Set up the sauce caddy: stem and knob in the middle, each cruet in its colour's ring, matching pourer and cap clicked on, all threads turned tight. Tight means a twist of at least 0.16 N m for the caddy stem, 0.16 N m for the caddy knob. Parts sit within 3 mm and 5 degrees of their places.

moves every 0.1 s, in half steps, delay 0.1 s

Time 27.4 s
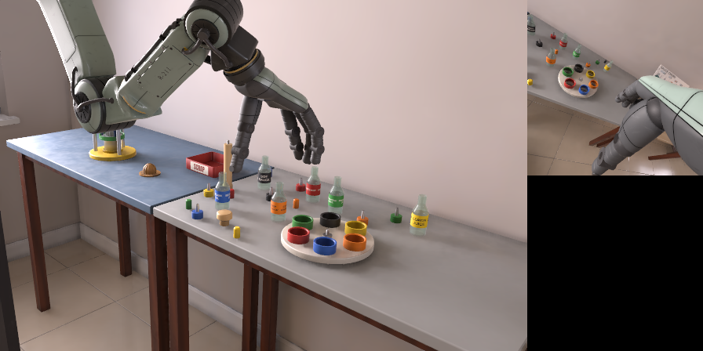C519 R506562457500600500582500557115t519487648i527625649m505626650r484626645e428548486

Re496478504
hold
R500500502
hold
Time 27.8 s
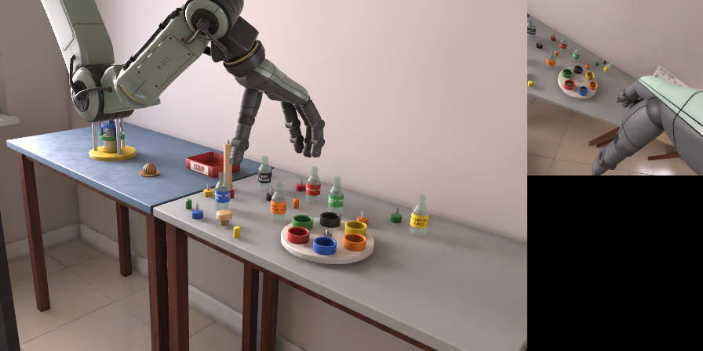C519 R506559457500600500582500557115t519487648i527625649m505626650r484626645e427542486

R500498500
hold
B500500497
B500500492
B500500486
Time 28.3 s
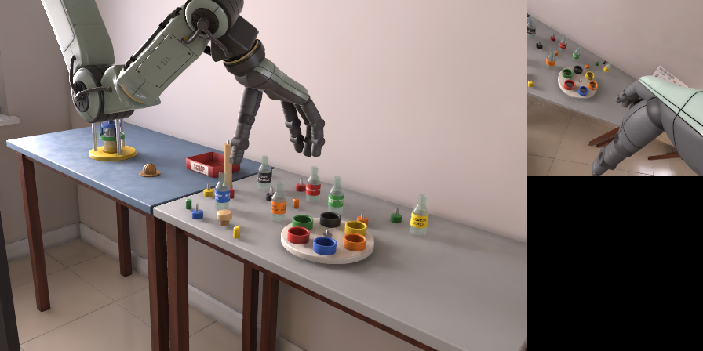C519 R506559457500600500583500556115t519487648i527625649m505626650r484626645e427543486

B500500480
B500500474
B500500469
R498500498 B500500465
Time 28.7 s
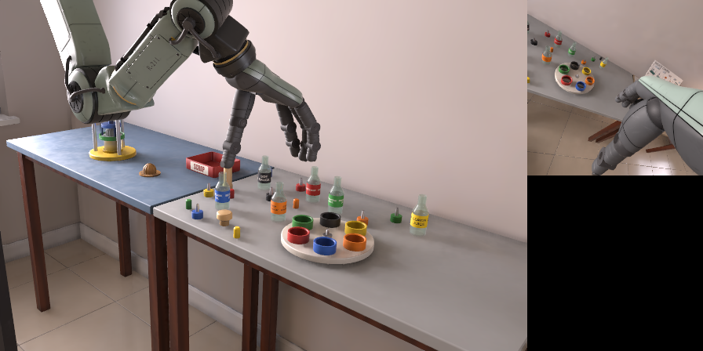C519 R503559449500600500586500551115t519487648i527625649m505626650r484626645e426543483

B500500460
B500500455
B500500451
B500500447
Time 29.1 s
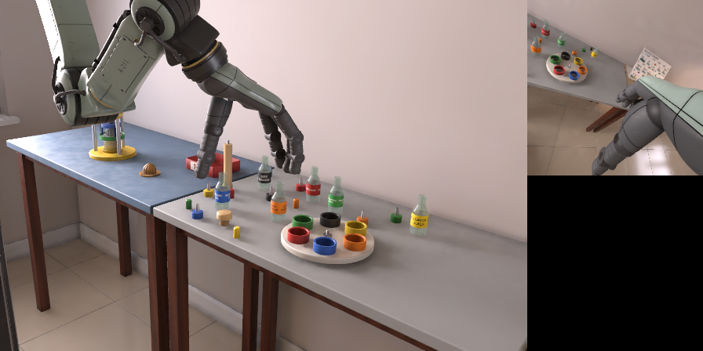C519 R494559434500600500591500541115t519487648i527625649m505626650r484626645e422543476

B500500444
B500500440
B500500438
B500500436
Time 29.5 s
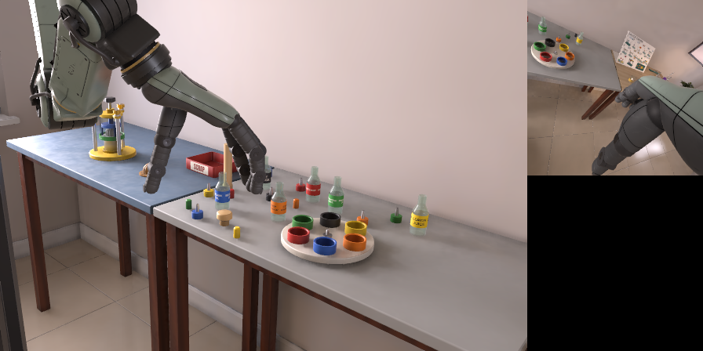C519 R479559413500600500597500524115t519487648i527625649m505626650r484626645e415543468

B500500434
R498498500 B500500433
B500500432
B500500431
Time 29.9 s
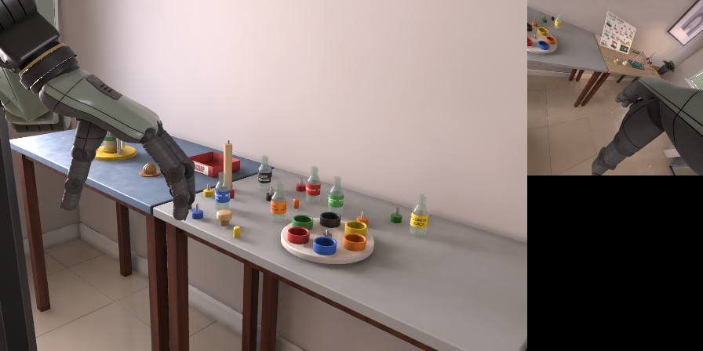C519 R457559394500600500600500504115t519487648i527625649m505626650r484626645e406542460

B500500432
B500500433
B500500434
B500500435
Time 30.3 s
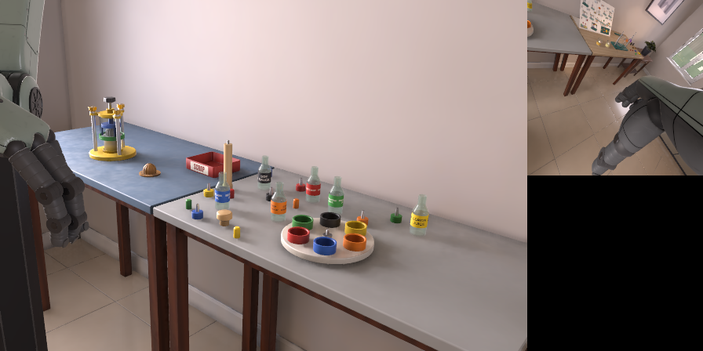C519 R434559380500600500599500485115t519487648i527625649m505626650r484626645e395542454

B500500437
B500500440
B500500443
R502500500 B500500446
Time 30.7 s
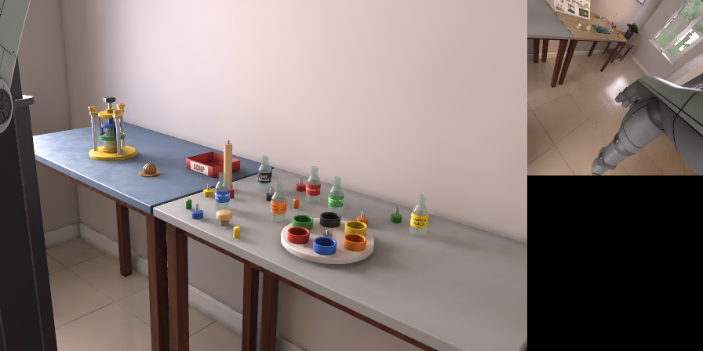C519 R404559369500600500593500464115t519487648i527625649m505626650r484626645e383542450

B500500449
B500500454
B500500458
B500500463
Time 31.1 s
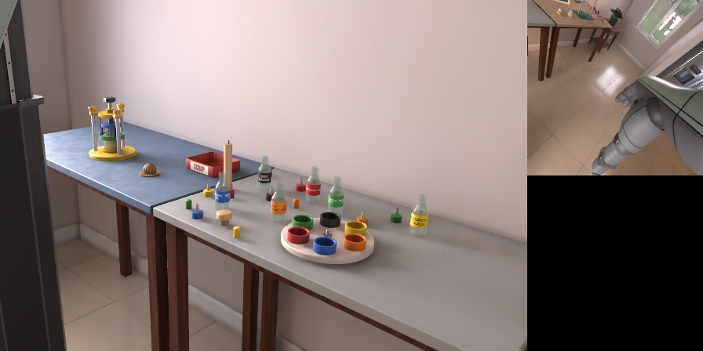C519 R381559366500600500586500450115t519487648i527625649m505626650r484626645e374542449

B500500468
R502500500 B500500474
B500500479
B500500484
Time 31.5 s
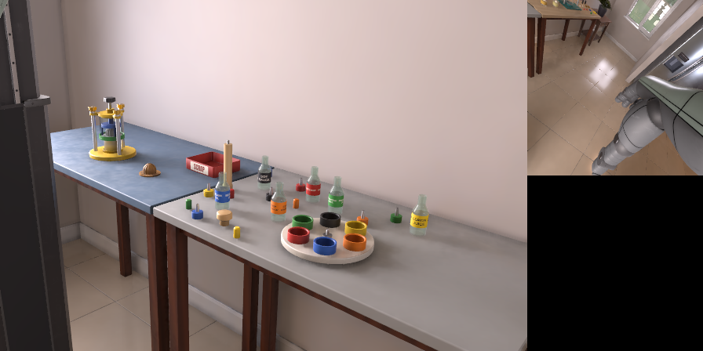C519 R366559366500600500581500441115t519487648i527625649m505626650r484626645e367542449

R502500500 B500500489
hold
B505500499
B516500501
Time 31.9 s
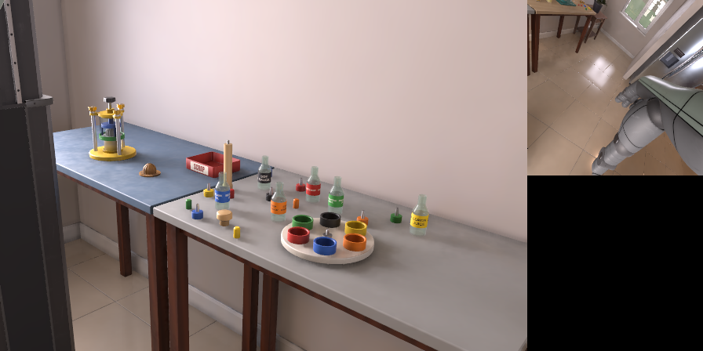C519 R362559366500600500579500438115t519487648i527625649m505626650r484626645e365543449

R504500498 B528500501
B539500501
B547500500
B552500500
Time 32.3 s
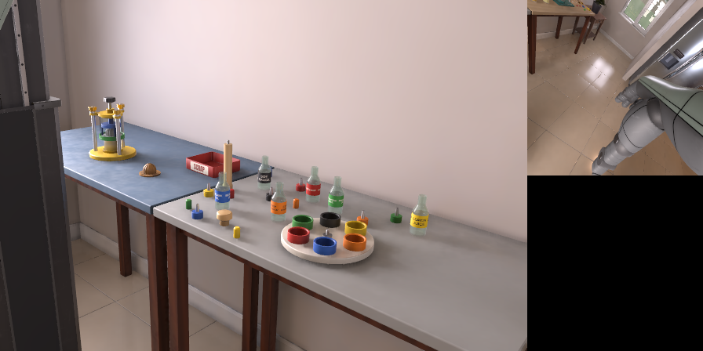C519 R370559359500600500579499438115t519487648i527625649m505626650r484626645e374543443

B553500500
B551500500
B547500500
B539500500
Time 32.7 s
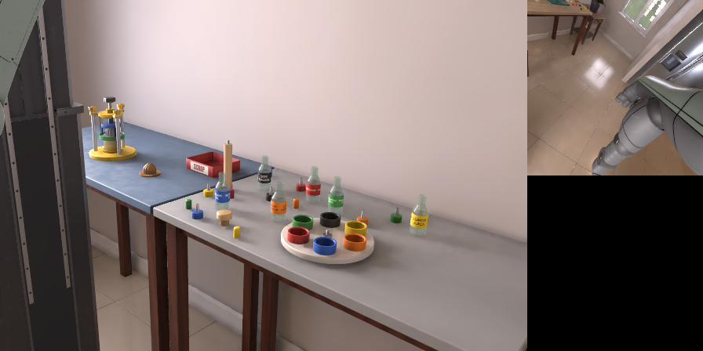C519 R389559344500600500579500438115t519487648i527625649m505626650r484626645e393543428

B528500500
B515500500
B504500501
B500500505
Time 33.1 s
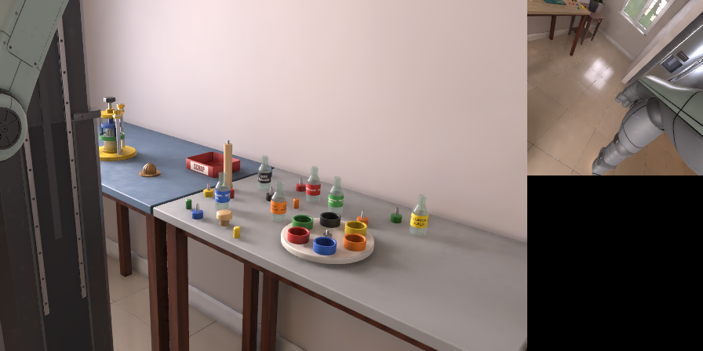C519 R400559336499600500579501438115t519487648i527625649m505626650r484626645e403542420

B500500510
B501500516
B502500522
B502500528
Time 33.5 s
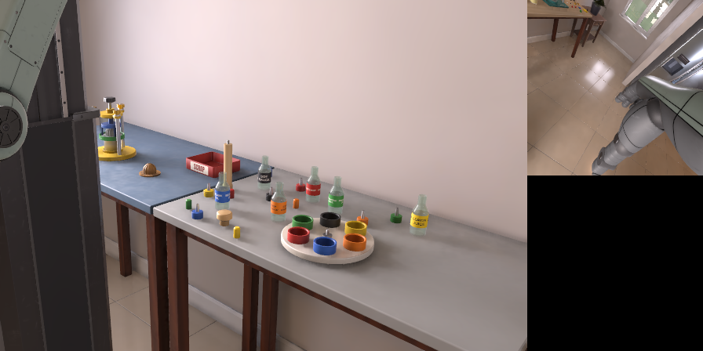C519 R403559336500600500580500441115t519487648i527625649m505626650r484626645e405543420

R502500502 B502500532
B503500537
B503500542
B503500546
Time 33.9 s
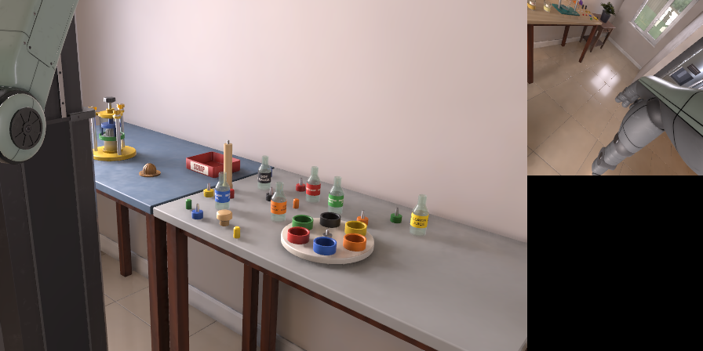C519 R419559336500600500586500449115t519487648i527625649m505626650r484626645e412543419

B504500550
B505500554
B504500558
R502498502 B504500560
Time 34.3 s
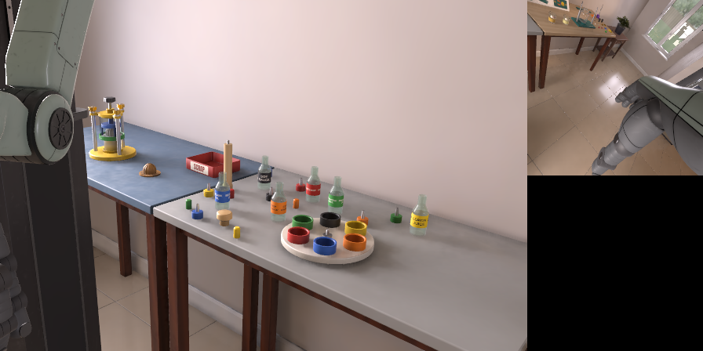C519 R443559338500600500593500463115t519487648i527625649m505626650r484626645e423543419

B505500562
B505500564
B505500566
B505500568
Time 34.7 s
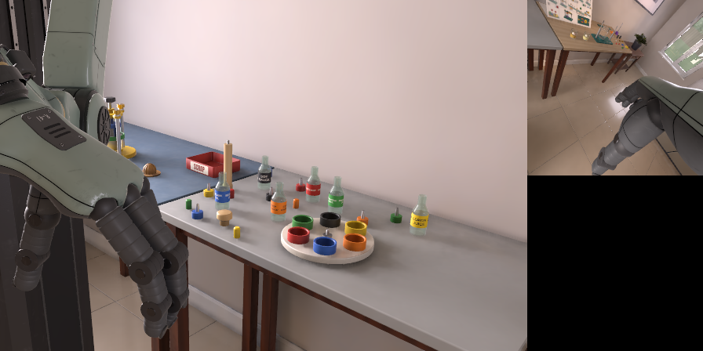C519 R471559346500600500598500481115t519487648i527625649m505626650r484626645e436543422

R500500500 B505500568
B505500569
B506500569
B506500568
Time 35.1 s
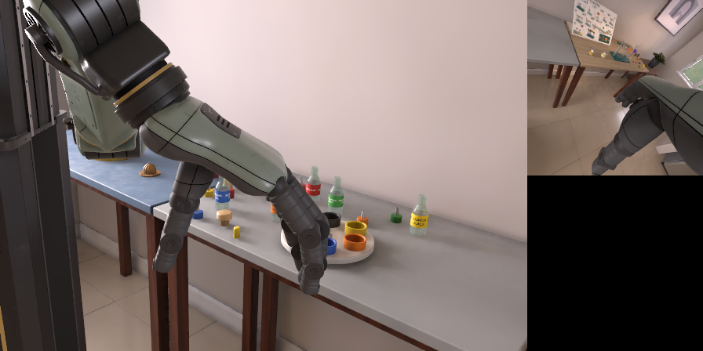C519 R500559361500600500600500502115t519487648i527625649m505626650r484626645e449543428

B505500567
B505500565
B505500563
B504500560
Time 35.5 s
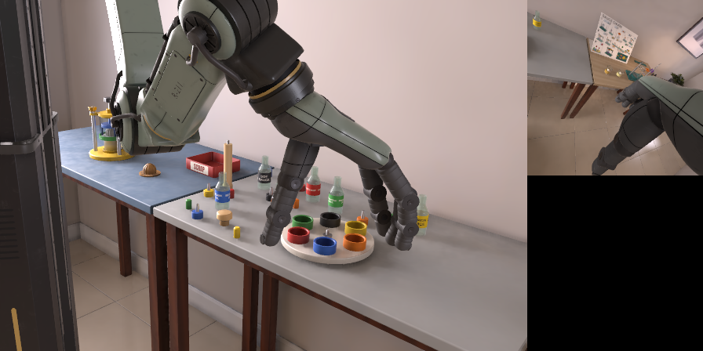C519 R525559381500600500597500523115t519487648i527625649m505626650r484626645e462543436

B504500557
B504500554
B504500550
B504500546
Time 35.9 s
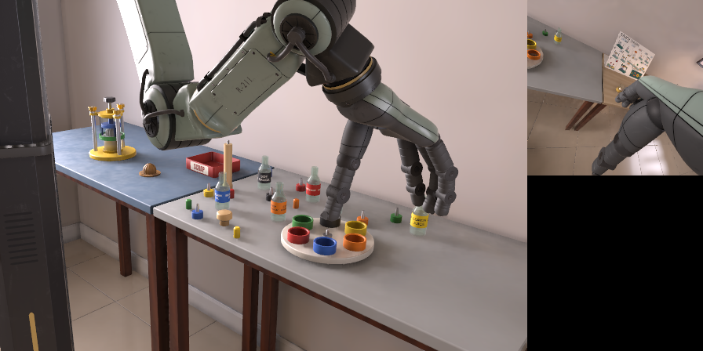C519 R542559402500600500592500540115t519487648i527625649m505626650r484626645e470543445

R498500500 B504500542
B503500538
B502500532
B502500527
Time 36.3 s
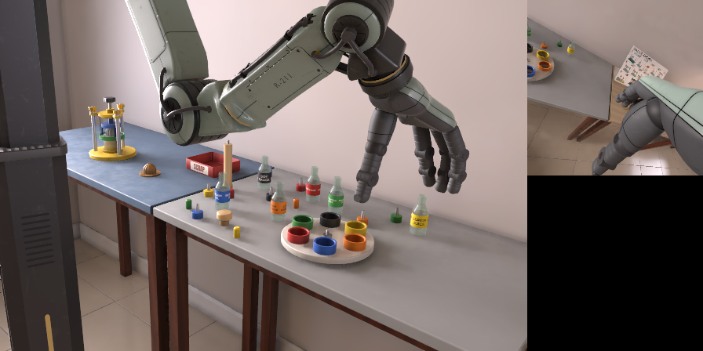C519 R553559420500600500586500552115t519487648i527625649m505626650r484626645e475543453

B502500521
B502500516
R500500498 B501500510
B500500505
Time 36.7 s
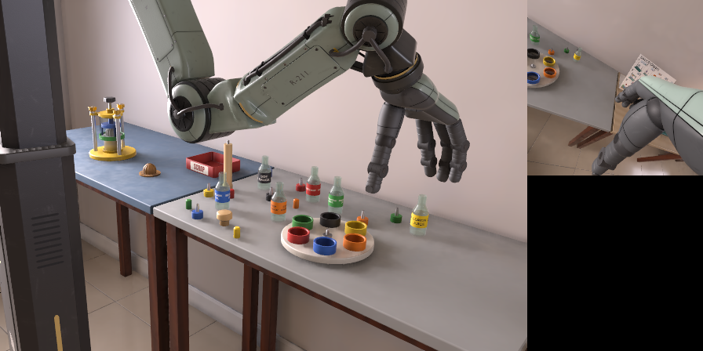C519 R557559430500600500582500557115t519487648i527625649m505626650r484626645e478543457

R498498498
hold
hold
hold
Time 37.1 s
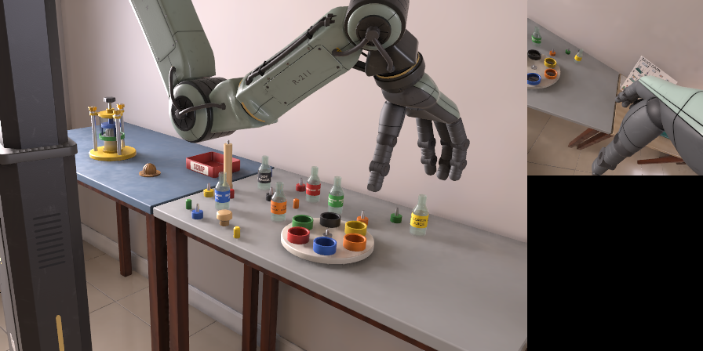C519 R557559431500600500581500558115t519487648i527625649m505626650r484626645e478543458

hold
hold
Ri501500500m501500500r500485501
Ri502500500m502500500r500454492
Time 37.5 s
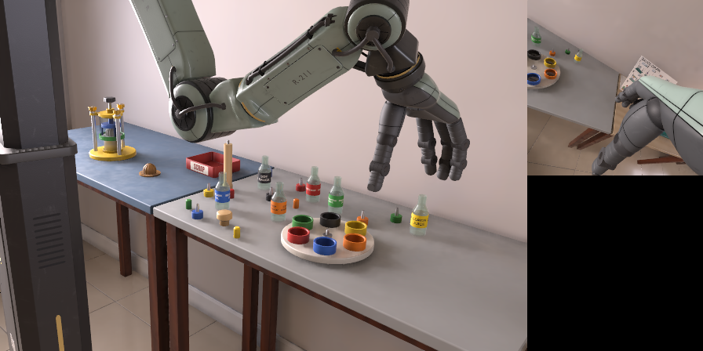C519 R557559431500600500581500558115t519487648i527625649m505626650r484626645e478543458

Ri503500500m502500500r502429461
Rm502500500r503442442
Rr503473450
hold
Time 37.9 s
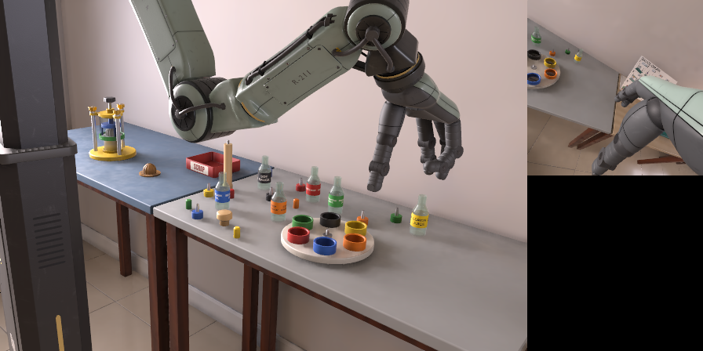C519 R557559431500600500581500558115t519487647i530625649m507626650r485553608e478543458

Rr500499492
Rt500501500i500498501m500499500r500501495
R495500511t500504501i500493501m500496500
R489498527t500507501i500490501m500492500
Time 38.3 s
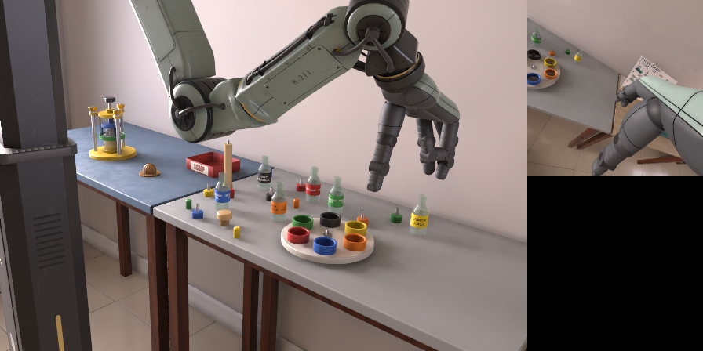C519 R557559431500600500581500558115t520487648i530625649m508626650r487547582e478543458

R478502554t500509501i500490500m500490500
R467508583t500510500i500491499m500490500
R456514604500498500500t500510500i500490500m500490500
R453518612t500510500i500490500m500490500
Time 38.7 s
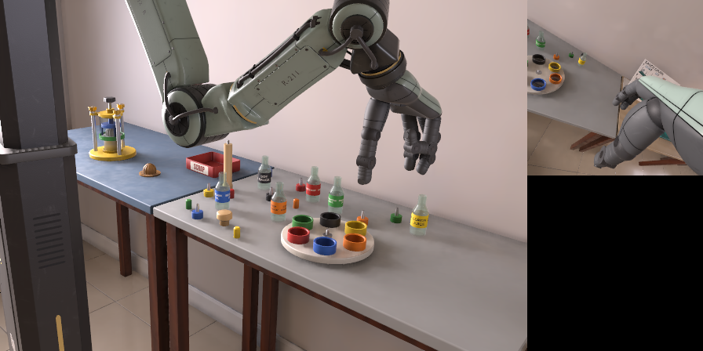C519 R553560442500600500581500558096t520498649i530611650m508615650r487549580e473547465

R453520614t500511500i500489500m500489500
R455518612502498500500t500511500i500489500m500489500
R455518612t500511500i501489500m500489500
R453520614502496502500t500510500i500490500m500489500
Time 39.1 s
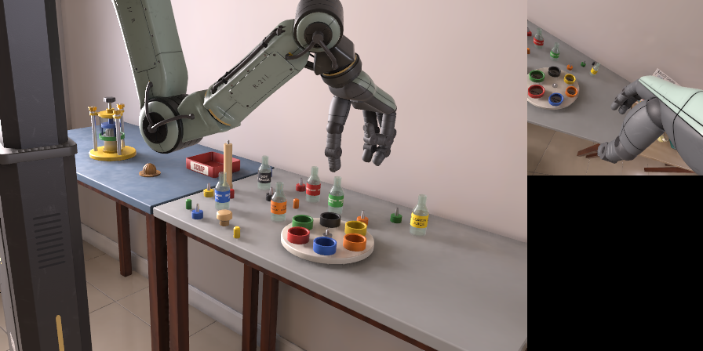C519 R542563467501600499581500559069t520511649i530597650m508601650r487549580e459554480

R455520614t500510500i500490500m500489500
R455520612502496500500t500509500i500494500m500489500
R456518610502494500500t500509500i500495500m500495500
R458518608502494500500t500503500m500496500
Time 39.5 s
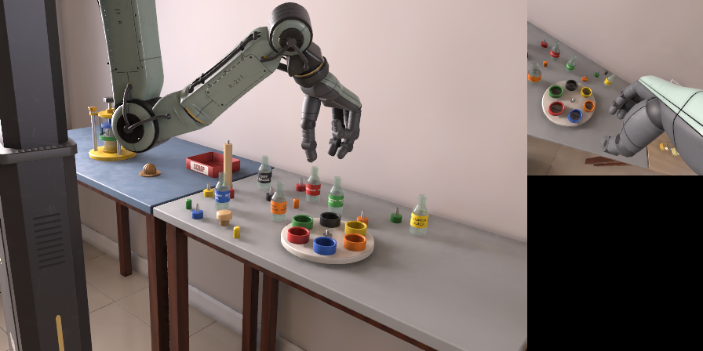C519 R532568492500600499579501561043t520524649i531585650m508587650r487549580e442557491

R460516604502494498500t500503500
R463514599502492498500t500503499i500498499m500497499r500500499
R465514597502488500500t500501500i500501500m501500500
R467514599502484500500t500501500i500501500
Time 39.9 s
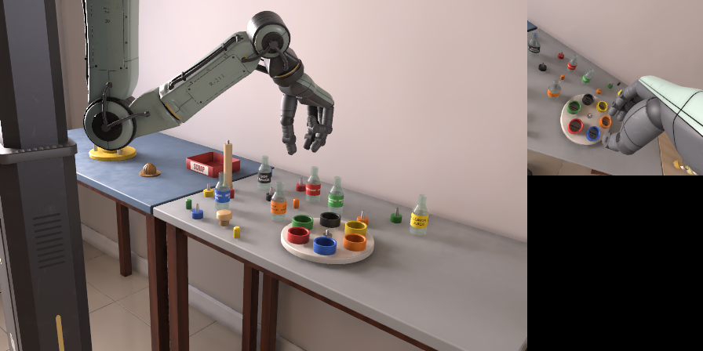C519 R523571515500600499576501565034t520529649i530582650m508582650r487549580e429557492

R467512599504480500500m500501500
R465514601504478500500
R462516602502478500500
R460518604502478500500
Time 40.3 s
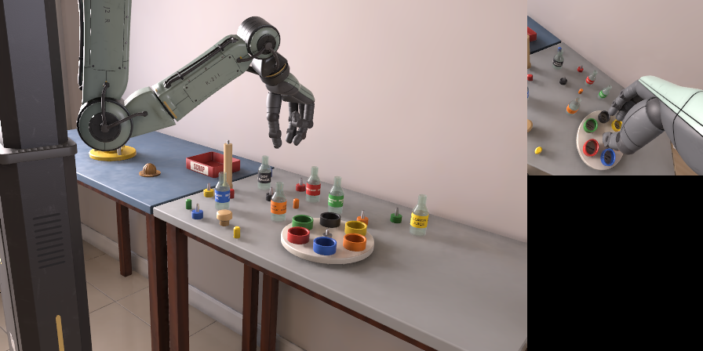C519 R515574537500600499566501575034t520529649i530583650m508583650r487549579e426556488

R458518604502480500500
R458520604504482500500
R458522606504484500500
R456522608502484500500
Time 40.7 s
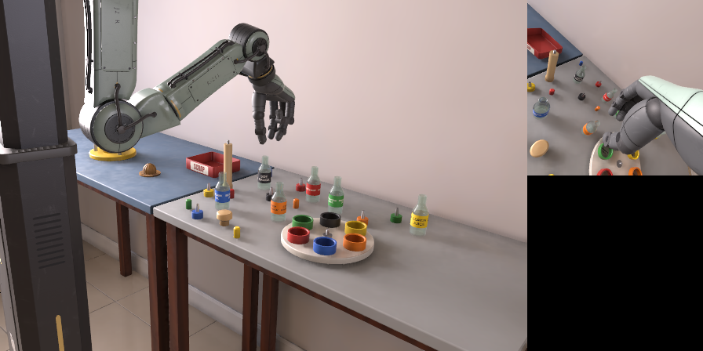C519 R505578560500600499554501584034t520530649i530583650m508583649r487549579e430557486

R453522612502484500500
R453524614502484502500
R453524614502486502500
R453524612504486500500
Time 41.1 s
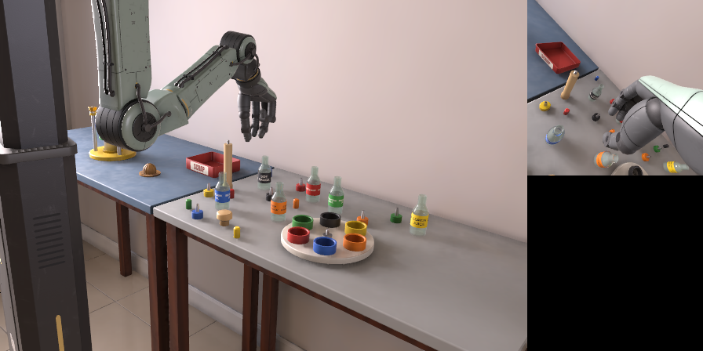C519 R494583584500600499544501590034t520530649i530583650m508583649r487549579e438557492

R451526613504486500500
R453526612502486500500
R456526606502488500500
R462524590502490500500
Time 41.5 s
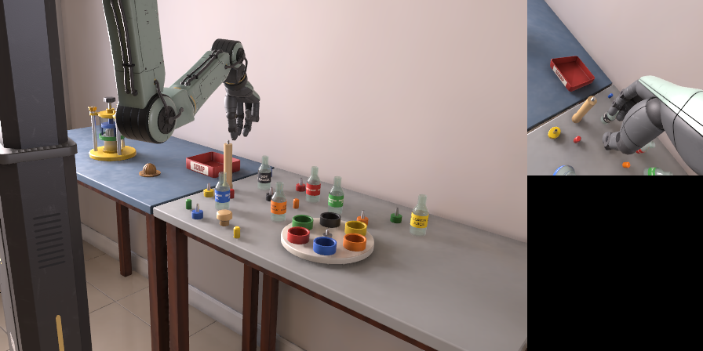C519 R484589608500600499534501594034t520530649i530583650m508583649r487549579e444556504

R473520563502492500500
R486512537
hold
R502500502
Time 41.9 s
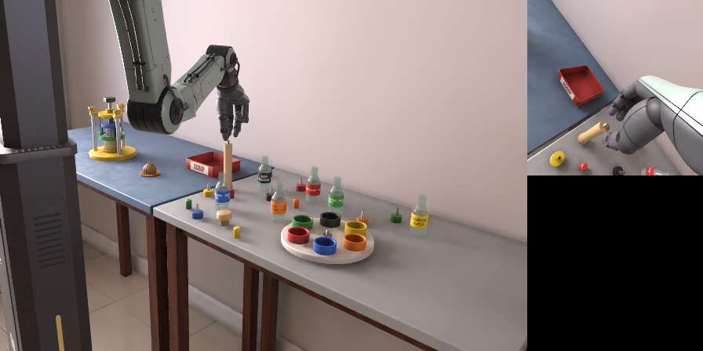C519 R477594623501600499529501596034t520530649i530583650m508583649r487549579e445555514

hold
hold
hold
R498522502502500502500
